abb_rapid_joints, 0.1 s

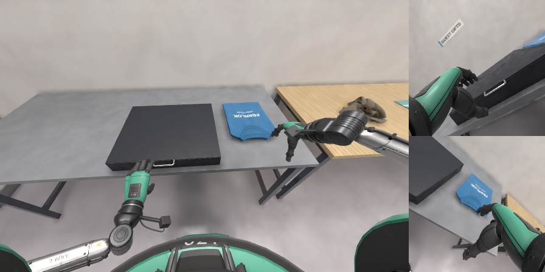R joints -24 78 14 132 48 -59 45, 404 -313 205, 1 0 -100, 100 1 1, 96, tips 15 -12 123, 24 105 124, 6 106 125, -10 40 66, -22 39 59. L joints 2 65 -66 131 -63 -70 108, 352 187 119, 68 2 -73, -73 -1 -68, 75, tips 15 -2 124, 21 -92 126, 4 -92 126, -12 -92 122, -27 -92 108. Torso joints 355. Base. Camera 94 -4 611, 67 -3 -74, -5 -100 0
T_ROB_R: MoveAbsJ [-23.6,78.0,13.7,131.6,48.5,-59.3,44.8], vmax, fine, tool0;
T_ROB_R: g_MoveTo 96.0;
T_ROB_R: Set_thumb [14.7,-12.2,123.0];
T_ROB_R: Set_index [23.8,105.4,123.9];
T_ROB_R: Set_middle [6.0,106.1,125.5];
T_ROB_R: Set_ring [-9.7,40.3,66.0];
T_ROB_R: Set_little [-21.5,39.4,59.2];
T_ROB_L: MoveAbsJ [2.5,65.1,-66.3,130.8,-63.0,-69.9,107.7], vmax, fine, tool0;
T_ROB_L: g_MoveTo 74.7;
T_ROB_L: Set_thumb [14.5,-2.3,124.4];
T_ROB_L: Set_index [20.8,-92.2,125.7];
T_ROB_L: Set_middle [3.9,-91.8,125.5];
T_ROB_L: Set_ring [-12.5,-92.3,121.5];
T_ROB_L: Set_little [-27.3,-91.9,108.3];
Set_torso [354.7];
Set_base [0.0,0.0,0.0];

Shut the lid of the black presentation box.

T_ROB_R: Set_thumb [14.8,-12.4,123.5];
T_ROB_R: Set_index [23.8,105.6,123.9];
T_ROB_R: Set_middle [6.0,106.3,125.4];
T_ROB_R: Set_ring [-9.8,40.3,65.9];
T_ROB_R: Set_little [-21.3,39.4,59.2];
T_ROB_L: MoveAbsJ [0.8,71.3,-65.7,135.0,-60.7,-70.1,109.4], vmax, fine, tool0;
T_ROB_L: g_MoveTo 96.0;
T_ROB_L: Set_thumb [15.5,12.0,123.3];
T_ROB_L: Set_index [20.9,-101.8,125.6];
T_ROB_L: Set_middle [3.9,-106.1,125.5];
T_ROB_L: Set_ring [-12.4,-106.6,121.4];
T_ROB_L: Set_little [-27.3,-101.9,103.7];
Set_base [-0.1,0.0,0.0];
